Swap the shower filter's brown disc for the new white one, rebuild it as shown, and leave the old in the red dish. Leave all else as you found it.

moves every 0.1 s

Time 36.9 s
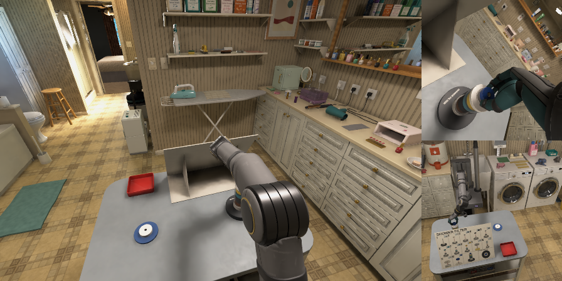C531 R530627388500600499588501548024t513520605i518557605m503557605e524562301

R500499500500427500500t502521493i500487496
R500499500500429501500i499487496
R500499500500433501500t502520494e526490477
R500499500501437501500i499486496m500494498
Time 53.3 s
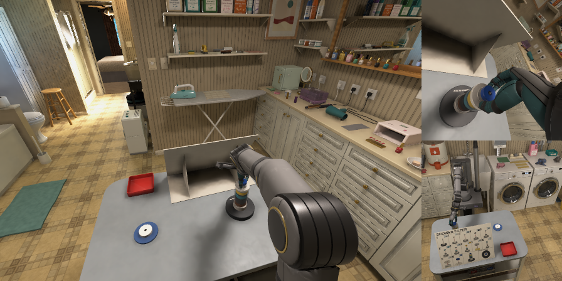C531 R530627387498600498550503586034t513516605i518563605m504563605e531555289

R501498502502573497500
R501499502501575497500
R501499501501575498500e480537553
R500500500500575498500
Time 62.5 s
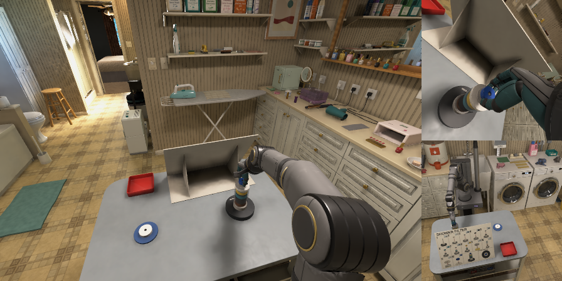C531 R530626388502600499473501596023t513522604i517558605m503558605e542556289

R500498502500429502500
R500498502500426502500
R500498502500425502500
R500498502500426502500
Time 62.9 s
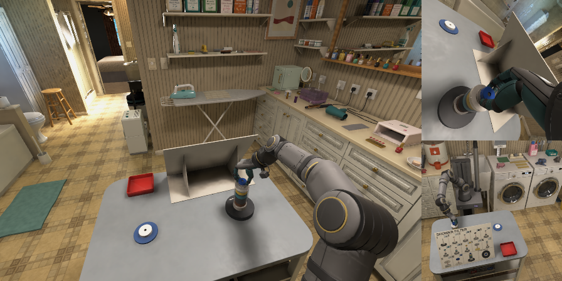C531 R530626388502600500412501548024t514521604i517558605m503557605e557568301

R500498502499427502500t500520494
R500498501499442501500t499510498i500494499m500498499
R500499500499463501500t499500500i499500500m500501500
Rt499499500i500501500
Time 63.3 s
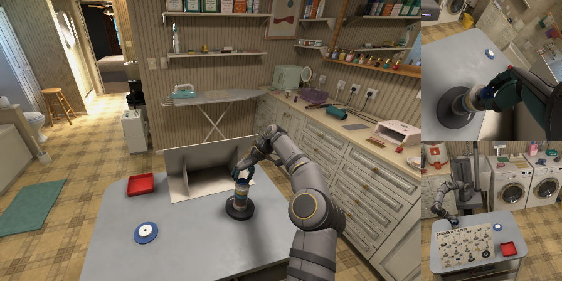C531 R530626388500600501402501481026t515520605i518559606m503557605e555585318

Rt499499500i500501500m500502500
Rt499499500i500502500m500503500
Rt499498500i500503500m500504500
Rt499497499
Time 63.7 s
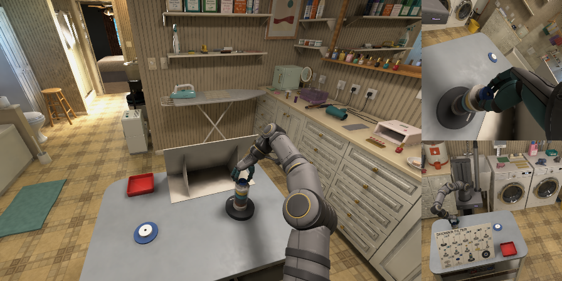C531 R530626388500600501403500477031t514517605i518561606m503560605e553587319

Ri500501499m500501500
Rm500501500
Rt499500500
hold
Ri500500501
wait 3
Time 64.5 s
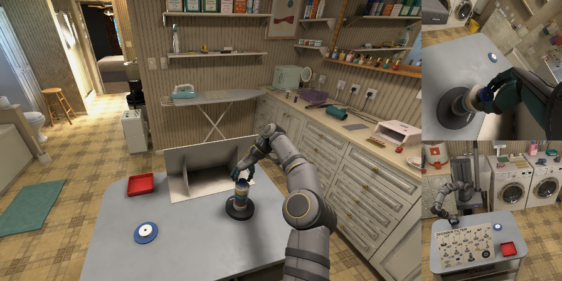C531 R530626388500600500403500477034t513516604i518562606m503562605e553587319

R500499500500522500500
R500499500500544500500
R501499499500564500500
R501500498500572500500
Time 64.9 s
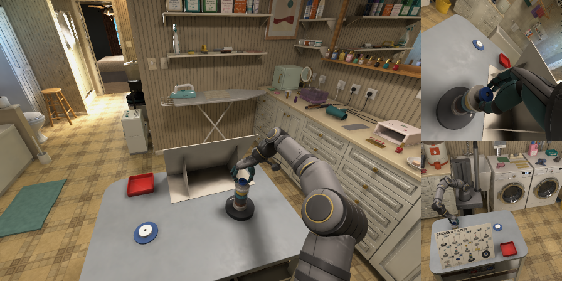C531 R530626388500600500402500522034t513516604i518562606m503562605e558577310

R500501499500575500500
R501501500500576500500
R502501500500573500500
R502501500501570500500
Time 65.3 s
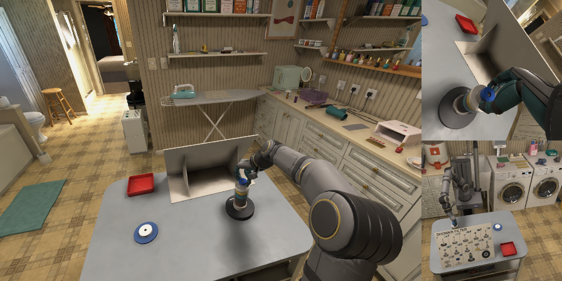C531 R530627388501600498449502586034t513516604i518562606m503562605e550560293

R501500500501566500500
R500498500502562500500
R500497500502560500500
R500497501502562499500
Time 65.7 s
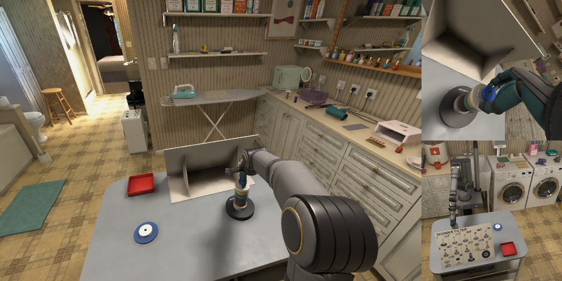C531 R530627387499600498515502599034t513516604i518562606m503562605e536555288

R501497502501565499500
R501497502501569498500
R502498502501572498500e481519538
R501498502501575497500
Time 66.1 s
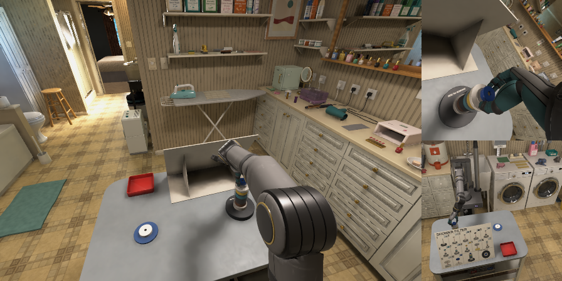C531 R530626388498600499579502562034t513516604i518562606m503562605e528557294

R501499501501576497500
R500499501500576498500
R500500500500574498500
R499500499499556499500
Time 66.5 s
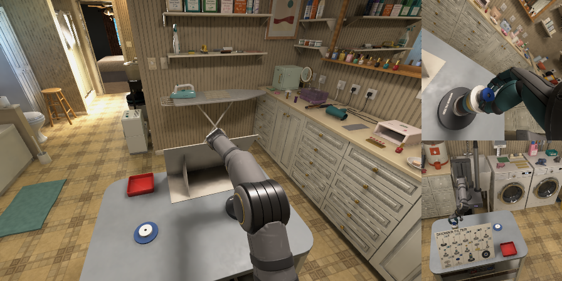C531 R531626388499600500599501483034t513516604i518562606m503562605e522570311

R499501499499533499500
hold
R500500499500504500500t500501500i500497499m500499500
Rt500504500i500494499m500496500
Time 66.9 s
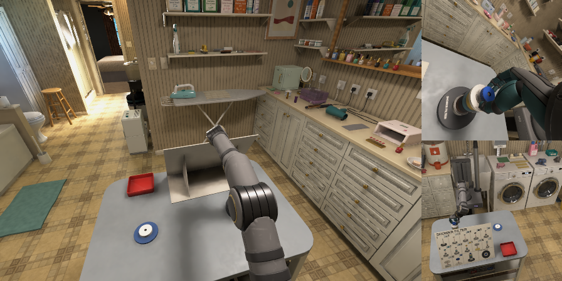C531 R530626388500600500594500465032t513516604i518561605m503562605e521579318

Ri500495500
Rt500504500i500501500m500496500
Rt500504500m500496500
Rt500501500i500497499m500501500
Rt500508498i500492498m500498499
Rt501514496i500488497m500496498
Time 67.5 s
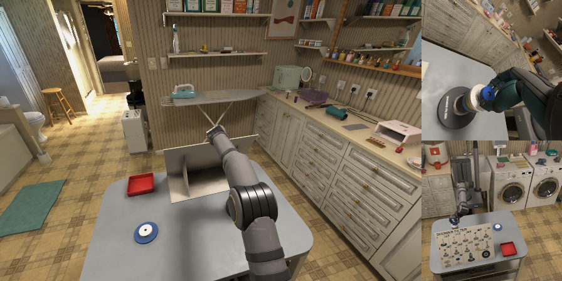C531 R530626388500600500593500465025t513520604i518558605m503558605e521578318

R501499500500498500500t501511497i500491498m500497499
R501499501500482500500
R501498501500459500500t501511497i499491498
R501498500500439500500t501513497i499490498
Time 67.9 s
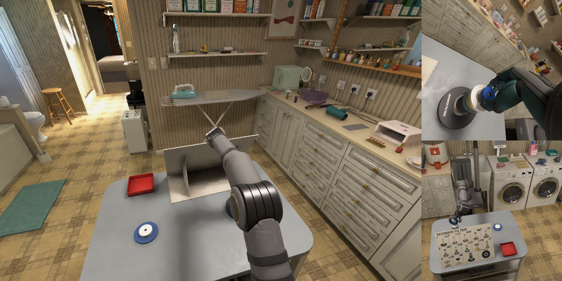C531 R530626388500600500599500488024t512521604i518558605m503557604e521574314

R501498500500429500500t502515496i499489497m501497499
R501498500500426500500t503517495i500488497m501496499
R500498500500426500500t503518495
R500498500501427501500
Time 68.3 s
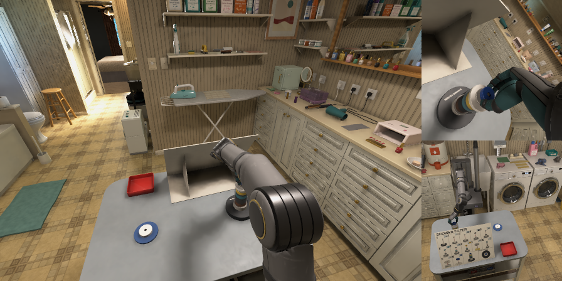C531 R530626388500600499577501564023t513521604i518557605m504557604e526559298

R500498500500429501500
R500498500501433501500e525489475
R500498500501437501500
R500499501501440501500
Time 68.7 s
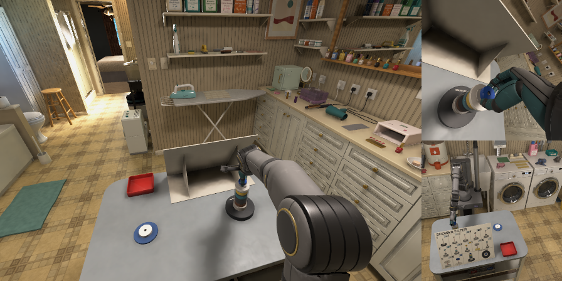C531 R530626387500600499513501599023t513522604i518558605m504557605e534555288

R500499501501440501500i499486496
R500498501501438501500
R500498501500433502500
R499497501500429502500e556535533
